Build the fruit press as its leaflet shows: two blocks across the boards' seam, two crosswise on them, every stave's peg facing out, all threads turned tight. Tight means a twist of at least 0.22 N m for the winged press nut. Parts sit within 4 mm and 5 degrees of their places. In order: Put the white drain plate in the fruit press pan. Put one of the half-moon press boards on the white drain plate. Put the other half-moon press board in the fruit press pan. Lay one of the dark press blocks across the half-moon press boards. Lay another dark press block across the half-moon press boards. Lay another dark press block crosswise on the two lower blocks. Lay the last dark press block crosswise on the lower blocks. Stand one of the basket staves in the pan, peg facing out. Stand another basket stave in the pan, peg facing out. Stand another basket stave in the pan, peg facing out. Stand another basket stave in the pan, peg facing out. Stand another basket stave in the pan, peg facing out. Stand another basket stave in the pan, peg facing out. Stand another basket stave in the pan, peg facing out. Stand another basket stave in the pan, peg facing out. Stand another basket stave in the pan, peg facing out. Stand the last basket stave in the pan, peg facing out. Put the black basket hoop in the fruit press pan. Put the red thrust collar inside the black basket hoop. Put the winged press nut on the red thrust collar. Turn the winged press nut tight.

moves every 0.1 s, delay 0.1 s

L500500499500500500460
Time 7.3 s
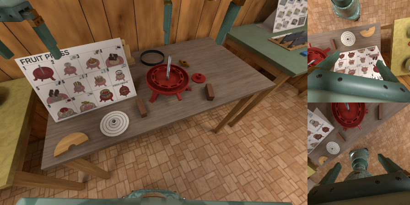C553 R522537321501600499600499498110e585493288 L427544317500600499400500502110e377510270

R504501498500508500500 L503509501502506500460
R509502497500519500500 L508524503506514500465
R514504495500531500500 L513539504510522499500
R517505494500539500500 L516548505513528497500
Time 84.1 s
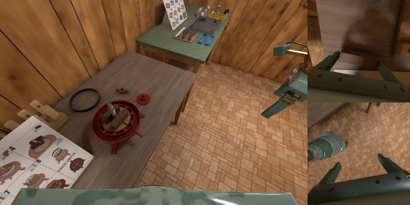C553 R593580308499600500572500569110e636534249 L335652244501600500561499579110e363539212

L500500500500500500460
L500499500500500500460
L500499500500500500490
L500500500500500500490
L500500500500500500490
hold
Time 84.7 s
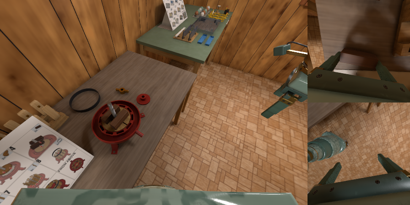C553 R593580307499600500572500569110e636534249 L335652244501600500561499579099e363540212

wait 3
L500485502
L500469505500501500500
L499456512500504500500
L499451520500507500500e505485487
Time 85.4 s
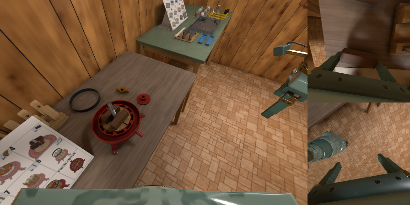C553 R593580307499600500572500569110e636534249 L335646245500600500561500579099e365537208

L498449525499508499500e504488491
L498449526499508499500
L498449526500509499500
L498449526500509499500
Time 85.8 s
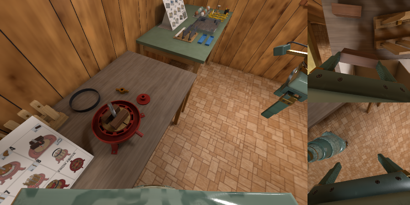C553 R593580308499600500572500569110e636534249 L335626255501600500570500572099e366531204

L498448526500508499500
L499448527500508500500
L499449527500509500500
L501450528500509499500e496497513
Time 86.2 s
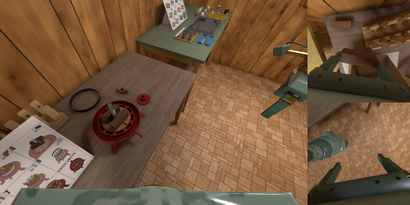C553 R593580308499600500572500569110e636534249 L334605265501600500578500563099e366526205

L504451529500509499500e495499516
L508452531499509500500
L512454533499510500500
L516457536500511499500
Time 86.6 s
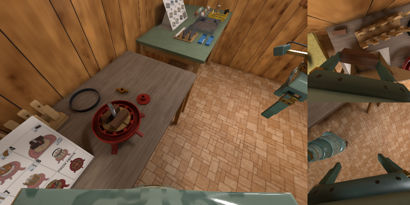C553 R593580307499600500572500569110e636534249 L335584277500600499585500552099e365524212

L521461538500511499500
L525466538500510499500
L530471539500510499500
L533476538500510499500
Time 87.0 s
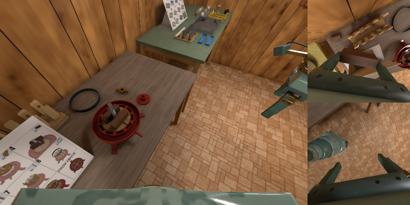C553 R593580307499600500572500569110e636534249 L343568292501600499592500538099e362525224

L526484529500508500500
L517492518500505500500
L512495511500503499500
L511496509500503499500
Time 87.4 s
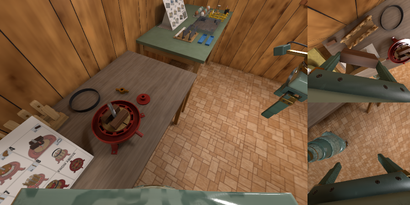C553 R593580307499600500572500569110e636534249 L353561303500600498596500528099e361531237

L511496510
L512497511500503500500
L512496511500503500500
L518495516500504500500
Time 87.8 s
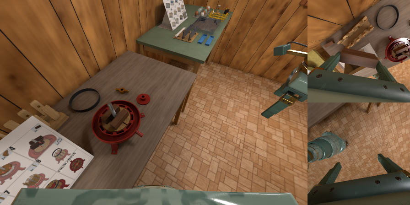C553 R593580307499600500572500569110e636534249 L358559308501600498597499524099e361536244

L530494525500506500500
Re501500500 L541495533500508500500e508491533
L546496536500509500500e510490536
L546497536500509500500e513490537
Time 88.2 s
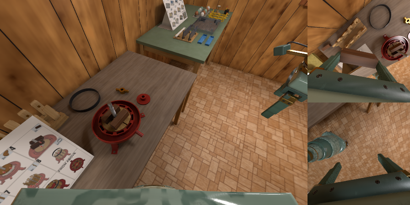C553 R593580308499600500572500569110e636534250 L369558317501600498599500516099e364535254

L545499535501509500500e515489536
L545499535501509500500e517487535
Re501500500 L545500534501509500500e520486535
L546502534501509500500e522488535
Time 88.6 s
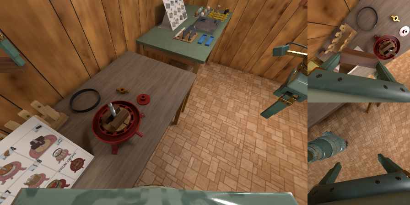C553 R593581308499600500572500569110e636534250 L388558332500600497600500504099e370531269

L548504532501509499500e525495535
L549509529500509499500
L549516524500510499500
L549521520501510500500
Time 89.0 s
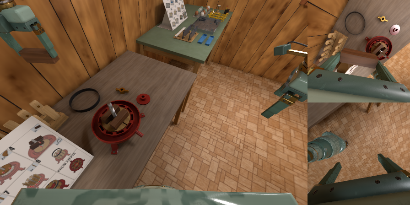C553 R593580307499600500572500569110e636534249 L407559345500600497600500491099e380527284

L548526515501510500500
L547532509500511499500
L545537503500511499500
L542540497500510499500
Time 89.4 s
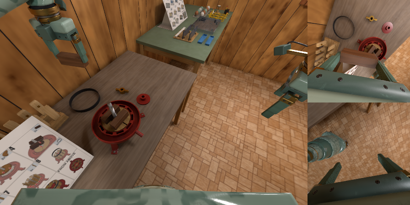C553 R593580307499600500572500569110e636534249 L427570352499600497597501476099e390533294

L539542493500509499500
L536543490500509499500
L535544488500509499500
L534544488500508500500
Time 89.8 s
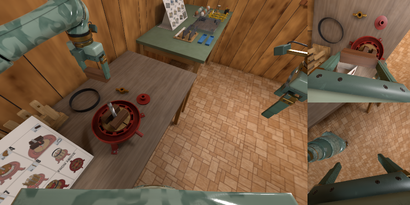C553 R593580307499600500572500569110e636534249 L443587349499600497593500463099e397544298

L534544488500508500500
L530544486500508500500
L524543483500507499500
L513537481501505499500
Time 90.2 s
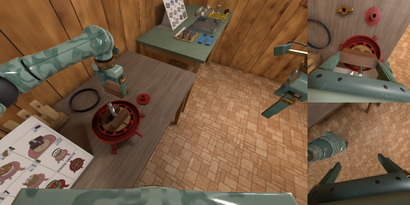C553 R593580307499600500572500569110e636534249 L457605344498600496588500453099e403556300

L501527480501503499500
L495516484
L496507492
hold
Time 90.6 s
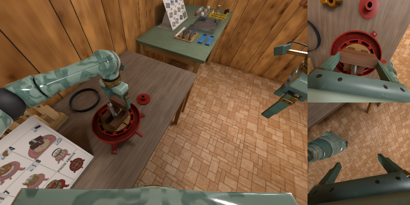C553 R593580307499600500572500569110e636534249 L459617337499600498586500448099e401564296

hold
hold
L496501496501500500500
L493503493502500500500
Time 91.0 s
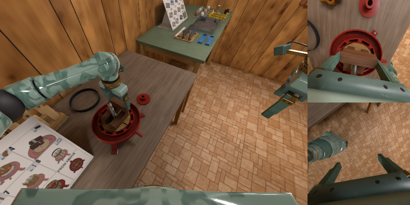C553 R593580307499600500572500569110e636534249 L459618337499600497586499448099e401564296

L492505492502500499500
L494505494
L496505496501499499500
L499505498
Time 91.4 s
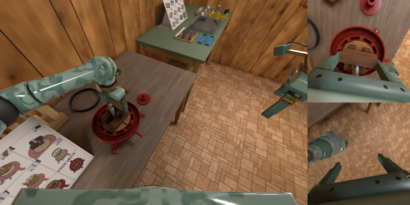C553 R593580307499600500572500569110e636534249 L456620334500600500585500448099e398566293

hold
hold
hold
L500500500500500500511
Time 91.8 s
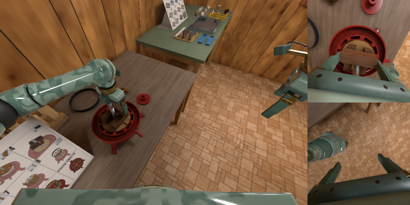C553 R593580307499600500572500569110e636534249 L456621334500600500586500449099e397567292

hold
hold
hold
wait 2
L500486501
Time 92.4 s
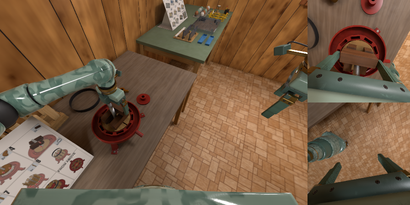C553 R593580307499600500572500569110e636534249 L456621334500600500586500449110e397567292

L502472504
L506461512
L508458518
L507452514
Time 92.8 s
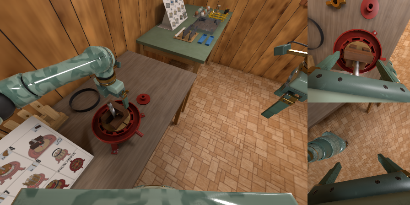C553 R593580307499600500572500569110e636534249 L457610337500600500586500449110e398561295

L503448506
L500445500
L499447499
L500457499
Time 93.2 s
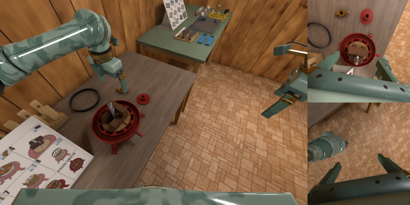C553 R593580307499600500572500569110e636534249 L459588340500600501586500449110e400548300

L500469500
L500483500
hold
hold
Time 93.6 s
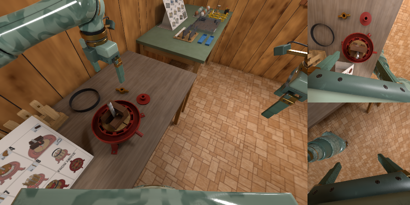C553 R593580307499600500572500569110e636534249 L459577340500600500586500449110e400538301

hold
B499501505
B494505518
B488511536
B483515552
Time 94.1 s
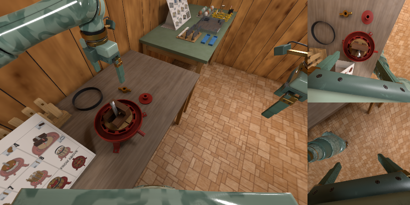C553 R593580307499600500572501569110e636534248 L458578340500600500586500449110e401538302

B480517561
B479517562
B482515554
B487511540
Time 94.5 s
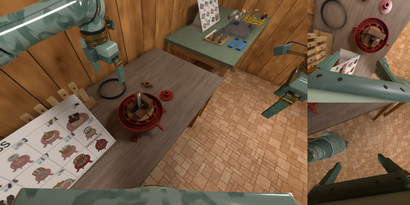C553 R593580307499600500572500569110e637534248 L459578340500600500586500449110e403538304

B493506521
hold
hold
hold
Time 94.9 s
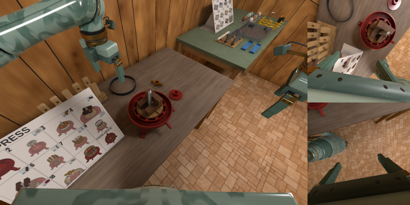C553 R593580307499600500572500569110e636534249 L459577340500600500586500449110e400538301

hold
L486494497499488500500
L473489495498476501500
L461487493498465501500
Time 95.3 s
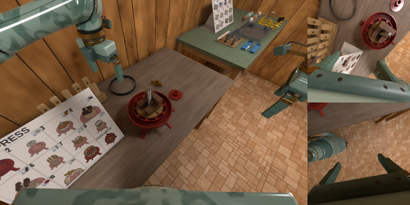C553 R593580307499600500572500569110e636534249 L455576339500600499591500459110e399537300

L455490491497460500500
L452495490496457500500
L453500491496456499500
L454507491496456499500
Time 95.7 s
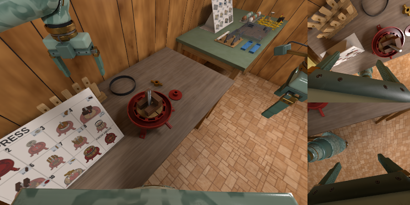C553 R593580307499600500572500569110e636534249 L437573336501600495599500515110e387530291

L454514491497457499500
L454519491497457498500
L454523492497457498500
L454525492497457497500
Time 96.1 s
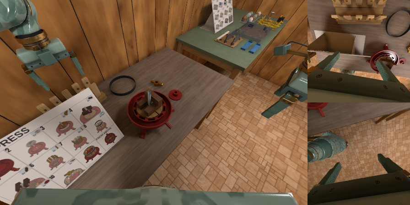C553 R593580307499600500572500569110e636534249 L418579332508599493571499571110e375532278

L454526493498457497500
L454525493499457497500
L454525493500457497500
L454525493500457497500
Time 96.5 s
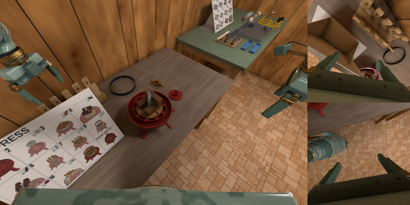C553 R593580307499600500572500569110e636534249 L399590330516599497516500599110e367536265

L454526494501457497500
L454527494502458497500
L455528494502458497500
L455529494503457497500
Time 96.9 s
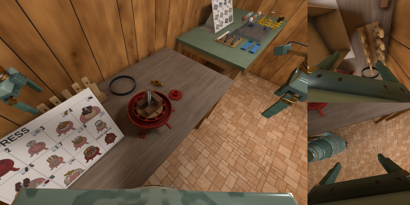C553 R593580307499600500572500569110e636534249 L380601328519598509455500589110e363539252

L456530495503457498500
L456531495503457498500
L456531495504457499500
L456532495504457499500
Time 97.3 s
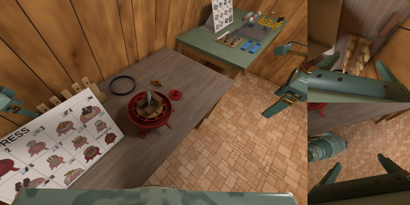C553 R593580307499600500572500569110e636534249 L362614326512597523411501546110e362540245

L456533494505457500500
L457534494505457501500
L457534494504457501500
L457534494504457501500
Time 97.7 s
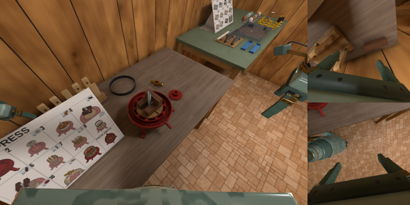C553 R593580307499600500572500569110e636534249 L343628323495595531401500485110e361542244

L460534494504460502500e505511521
L472531495503471502500e506511522
L484524498502484502500
L494516499501493501500
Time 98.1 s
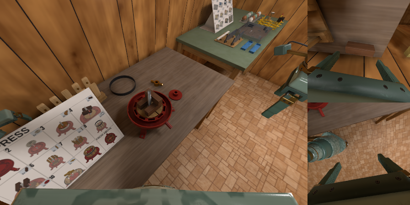C553 R593580307499600500572500569110e636534249 L329642321479594528421501439110e363546251

hold
hold
hold
hold
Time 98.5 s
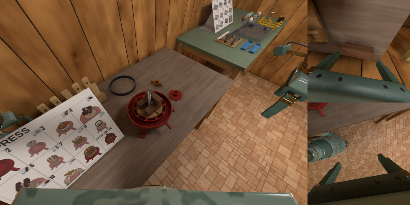C553 R593580307499600500572500569110e636534249 L328645321477593528423500436110e364548254

L501508503499499500500
L502516505
L502519504500499501500
L500516501
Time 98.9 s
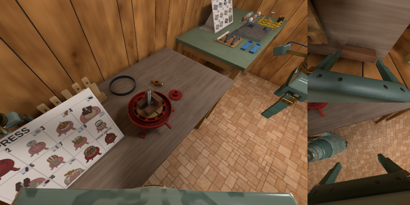C553 R593580307499600500572500569110e636534249 L328649322477594527424500436110e366551257

L500510499
hold
hold
L500499500500500500460
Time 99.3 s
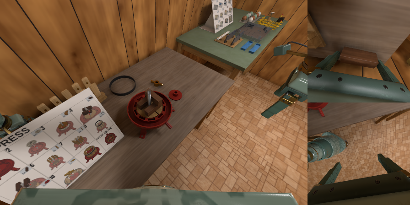C553 R593580307499600500572500569110e636534249 L328652322476593527424499435110e367554259

L500500500500500500460
L500500500500500500460
L500500500500500500490
L500500500500500500490
L500500500500500500490
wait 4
L500484500
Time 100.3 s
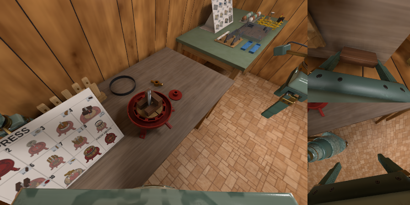C553 R593580307499600500572500569110e636534249 L328652322476593527424500435099e367554259

L500467500
L499452499
L500445499
L501441499
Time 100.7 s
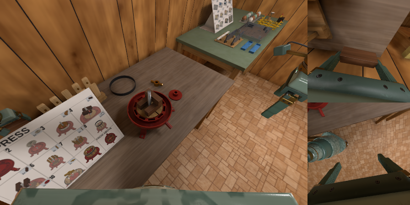C553 R593580307499600500572500569110e636534249 L328638322476593527424499435099e364547254

L502441501
L509443503499502499500
L518447507499504499500
L532457513500508500500
